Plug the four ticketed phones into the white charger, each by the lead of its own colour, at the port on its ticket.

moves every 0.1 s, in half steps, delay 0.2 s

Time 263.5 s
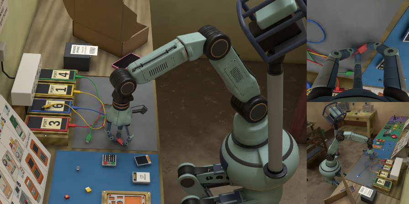C538 R495807586498600501483500401021t500489647i529517646m490505648e571720622

Rt500510495
R500504500
R498498500
R492488505500504500500
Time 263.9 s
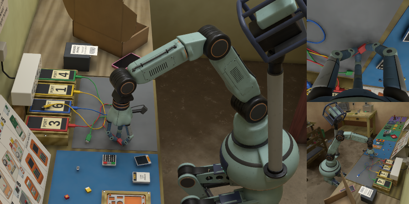C538 R495807586498600501483500401016t500491646i525515645m492506647e571720622

R485472511500514500500
R477460516500524500500
R468454521500538500500
R460456525500550500500
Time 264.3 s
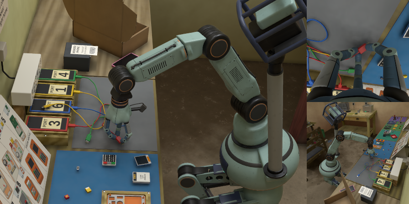C538 R494804587499600501479500402016t500492646i525515645m492506646e571720622

R456462530498558502500
R457468532498562504500
R457474532497562508500
R456478530495560510500
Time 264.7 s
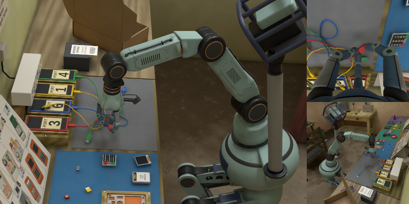C538 R485795592498600501446500416016t500492646i525515645m492506646e567723623

R459480532493560515500
R457484532493560517500
R459486532492560519500
R457488532488558521500
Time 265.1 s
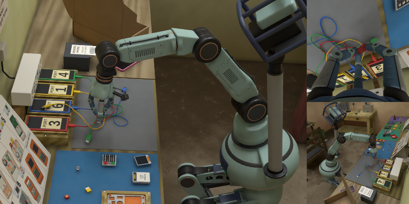C538 R475790599491600499414492450016t500492646i525515645m492506646e565725625

R457488532486558521500
R458488530484556521500
R456490530482556524500
R457492532478554524500
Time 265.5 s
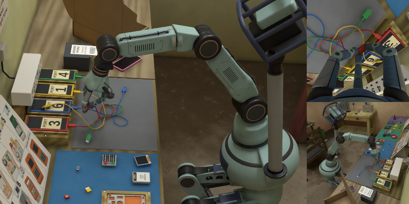C538 R466787606476597499403476493016t500492646i525515645m492506646e565724627

R455494532476552524500
R452494530474550526500
R448496530472550526500
R446498529470548525500
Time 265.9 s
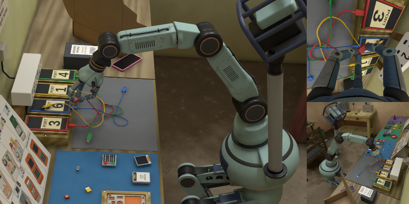C538 R455785613458591497415462537016t500492646i525515645m492506646e567722630

R440500527470544525500
R434500526472538524500
R436500521478528520500
R441502515485518515500
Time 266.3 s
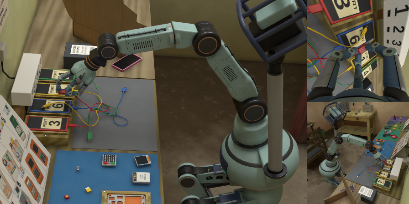C538 R442784619441580497443461572016t500492646i525515645m492506646e565723632

R458502508493510509500
R476502502
R490500501500500502500
hold
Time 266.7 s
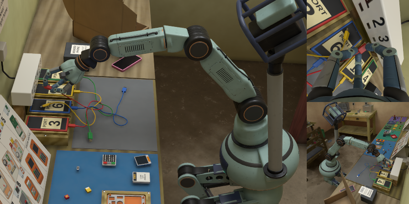C538 R430784623432573497459466585016t500492646i525515645m492506646e559729633

hold
hold
hold
hold
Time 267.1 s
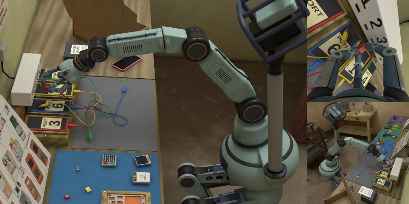C538 R429784623431573497460465585016t500492646i525515645m492506646e558730633

hold
R496498500
R494498501500500498500
R492498501
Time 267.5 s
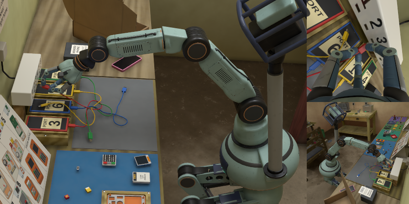C538 R429784623431573497460465585016t500492646i525515645m492506646e558730633

R490498499500500496500
R490498499
R490500501500498498500
R492498501
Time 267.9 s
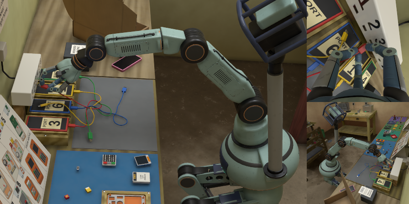C538 R427784623433574497459466585016t500492646i525515645m492506646e556732632

R492498501
R494500499
R494500499
R494500499
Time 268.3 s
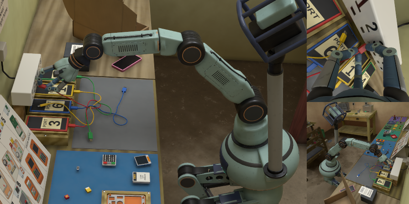C538 R425783623434575496458467584016t500492646i525515645m492506646e553734632

hold
R496500500500500500500
hold
hold
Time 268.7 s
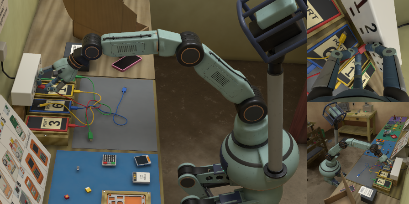C538 R425784623434575497458467584016t500492646i524515645m491506646e553735632

R496498500t500510495i491494497m513492493
R496496500500500502500t500511494i490493496m513492491
R498494500501500506500m514492491
R500492500499500508500i490493496
R500488500499500510500
R498488500499500512500m514491492
R496490498499500510500
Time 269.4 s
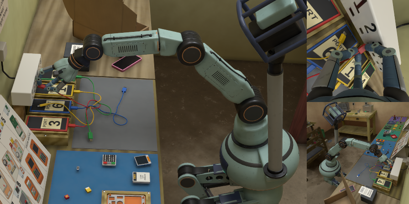C538 R425783623432573496459466585012t500492646i520512644m492506646e554734632

R496490500501500508500
R496494500501500508500t500512494
hold
hold
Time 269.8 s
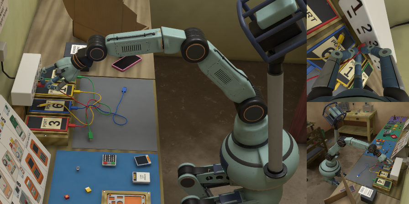C538 R425781623427569496461464585007t500492646i515508642m492506646e557731633

hold
hold
R494498499t500513494i497499499m516489490
R492498499m517489489
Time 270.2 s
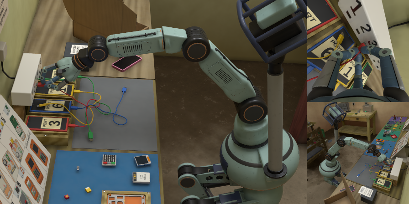C538 R425781623426567496462463585006t500493646i514508642m492506646e558730633

R490498499t500513493i497499499m517488489
R488498499t500513493i498499499m518488489
R486498499
R484498499
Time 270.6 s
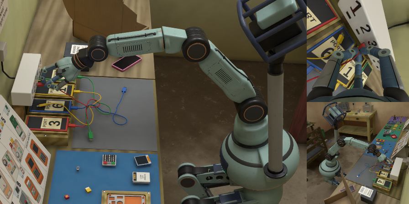C538 R425780623426567496462463585004t500494646i512507641m492507646e557730633

R484500499
hold
hold
hold
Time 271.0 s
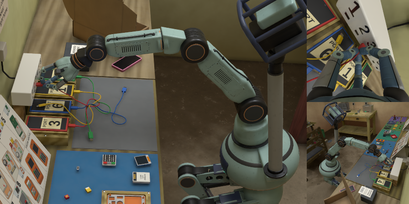C538 R424780623426567496462463585003t500494646i511506640m492506647e556731633

hold
hold
hold
R492498501t500514492i499499500m518488488
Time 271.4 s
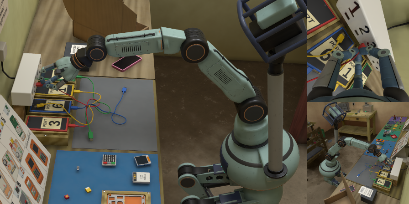C538 R424780623426567496462463585003t500494646i511506640m492506647e556731633

R494498501t500510494i500500501m514491491
R496498500t500498498i503502504m502497496
R498498500t500489500i506503506m493503500
Rt500487501i505503505m491504501
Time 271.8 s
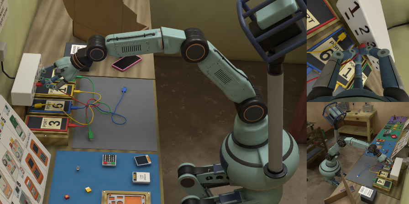C538 R424780623426567496462463585003t500494646i511506641m492506647e556731633

Rt500488501m491505501
Rt500495500m495503500
Rt500499500m498501500
Rt500501500
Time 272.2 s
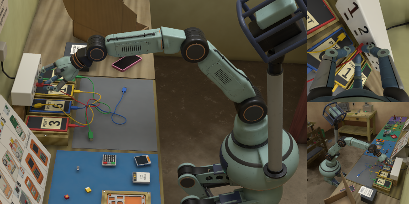C538 R424780623426567496462463585022t500480647i516509647m484509647e557731633

R502496500
R504490500t500501500m501500500
R508484497
R509478493t500501500i499500500
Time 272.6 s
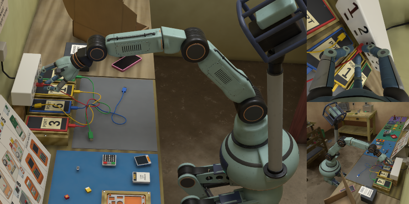C538 R424779623426567496462463585024t500480647i517510647m482510647e557731633

R511480483500504500500t500504499i495497498m505497498
R512486473500506502500t500502500i498499500m502498500
R511498461500510502500t500504498i494496497m506496497
R508506457500512502500t500499500i501500500m499500500
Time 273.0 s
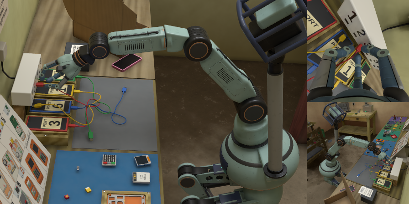C538 R426775620425566498464463585018t500482646i514508646m485509646e559729632

R504518457500514502500t500500501i502501501m499501501
R501526464500512504500
R496534476500508502500
R493538493
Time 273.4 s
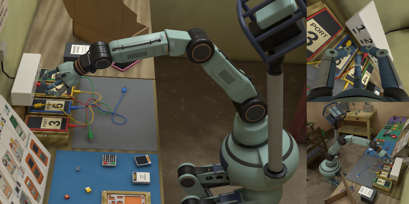C538 R428777612424565505473462588017t500483646i514508646m486508646e560728628

R492536503
R493532507500498502500
R493528509500494500500
R493524511500492500500
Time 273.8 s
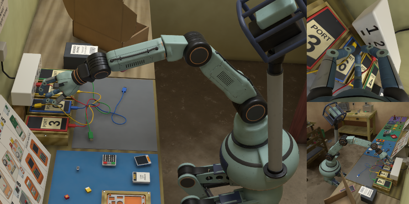C538 R426785610424564506475462589018t500483647i515509647m485509647e558731626

R495516508500492500500
R497510506500494500500
hold
hold
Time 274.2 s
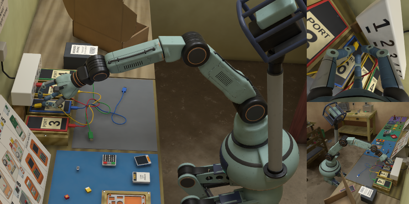C538 R425790612423564502470461587018t500483647i515509647m485509647e556732627

hold
R498506500500494500500
R496512500500488500500
R494516502498486500500
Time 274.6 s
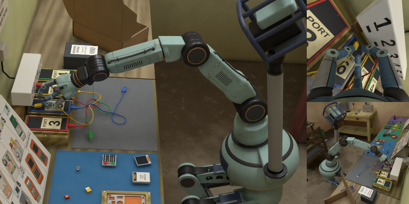C538 R425790612423564501469461587018t500483647i515509647m485509647e556732627

R496514502498488500500
Rm500499500
R500502500500498500500m499499500
hold
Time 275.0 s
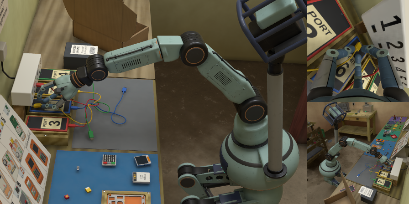C538 R424793612424564494462462584018t500483647i515509647m486509646e555732629

hold
R498502500
R498504500
R498508500m498500500
R498508500
R498508500
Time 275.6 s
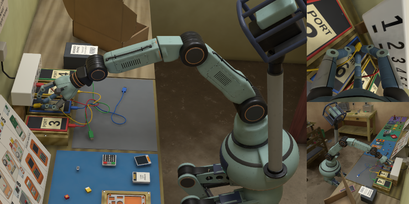C538 R424793612424564494461462584017t500483647i515509647m486508646e555733629

R500506500m498500501
hold
hold
hold
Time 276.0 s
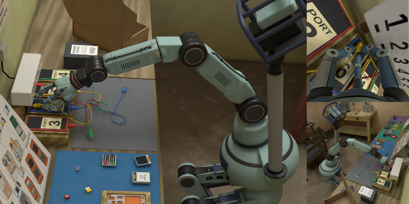C538 R424794612424565494461462584018t500483647i515509647m486509646e555733629

Rt500505500i496498500m504497500
R500502500m505497500
Rt500506500i495497500m505497500
Rt500502499i498499499m503498499
Rt500505498i494496497m507496497
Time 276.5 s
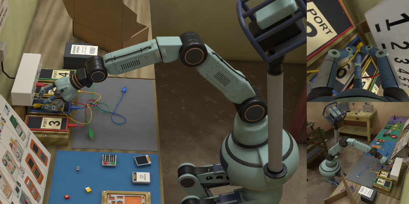C538 R424795612424564494461462584012t500487647i512507647m488507647e555733629

Rt500502499i497498499m503498498
Rt500505498i495497498m506496497
Rt500505498i496498498m506496497
hold
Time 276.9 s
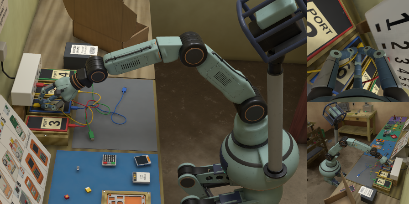C538 R424795612424564494461462584003t500490646i508504645m491505646e555733629

R500502500t500503499i498499499m504497498
R500504500
hold
R498504500
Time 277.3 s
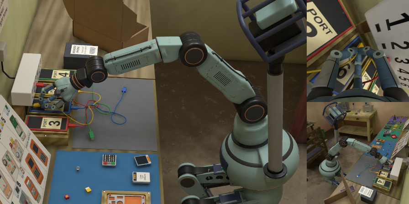C538 R424795612424564494461462584002t500491646i507504645m492505646e555733629

hold
hold
Ri498499499
hold
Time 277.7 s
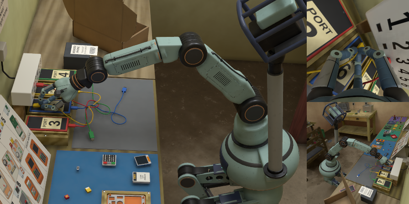C538 R424795612424564494461462584003t500491646i507504645m491505647e554733629

hold
hold
R502498500
R506494499
R510490499500500502500
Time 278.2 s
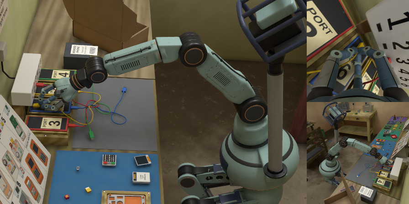C538 R424795612424564494461462584003t500491646i508504645m491506647e554733629

R514490497500500504500
R516490495501500506500
R513490493499500506500
R511492493498500504500
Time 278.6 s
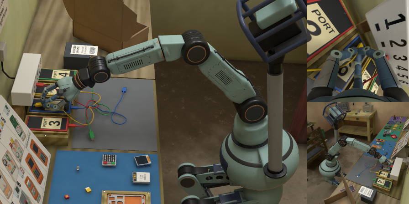C538 R426794612422563494462461584002t500491646i507504645m492506647e557731629

R510496495500500502500
hold
hold
hold
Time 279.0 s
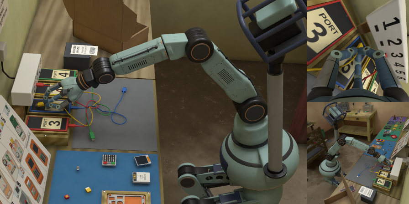C538 R428792610421560494463460584002t500491646i507504645m492506647e560728629

R502496498500500502500
R506492498
R509484493500502504500
R511478491499504506500
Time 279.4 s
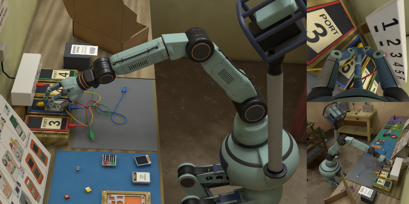C538 R429791610420560494464460584002t500491646i507504645m492506647e560728629

R511476489499502506500
R511474487501502506500
R507472483501502506500
R502472482499502506500
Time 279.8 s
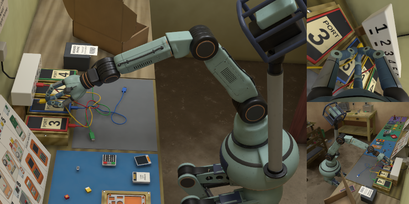C538 R431787608418556495467459585002t500491646i507504645m492506647e563725629

R501474484499500506500
R499478486500500504500
R499484488500500504500
R499490492
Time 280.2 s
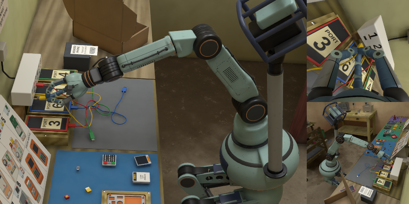C538 R431781605415553495469458585002t500491646i507504645m492506647e565723628

R500494498
hold
hold
R498500500
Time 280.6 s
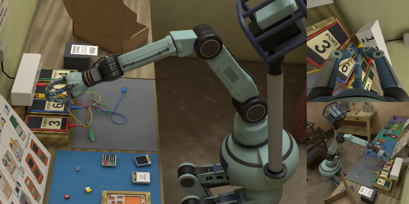C538 R431779603414552495470457585002t500491646i507504645m492506647e566723627

R496502500500498502500
R496504498500496504500
R494504499500494504500
R494502499500494504500
hold
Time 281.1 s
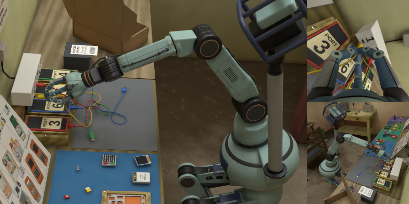C538 R431779603414550494469457585002t500491646i507504645m492506647e566723627

hold
R500500500
hold
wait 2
R498500498
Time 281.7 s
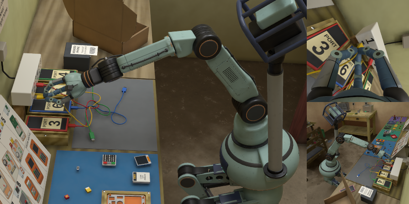C538 R430779603413549492468456584002t500491646i507504645m492506647e565724628

R496500498
R494500499
R494500501
R494500501
R496500500
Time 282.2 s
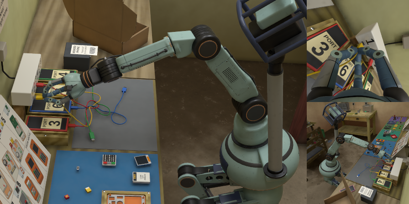C538 R429779603413549492468456584002t500491646i507504645m492506647e564724627

R496502500
R496502500
hold
hold
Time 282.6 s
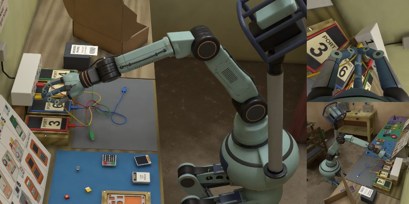C538 R428779603413549492468456584002t500491646i507504645m492506646e564725627

Rt500504498i497498499m506496497
R496502500t500508496i493496496m510493494
R492502501t500511494i489493493m515491491
R490504501
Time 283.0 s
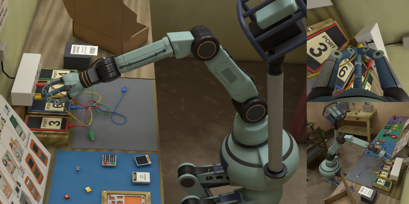C538 R428779603413549492468456584002t500491646i506504645m492505646e564725627

R488506499t500511494i488494493
R488506497m514491491
R488506497
hold
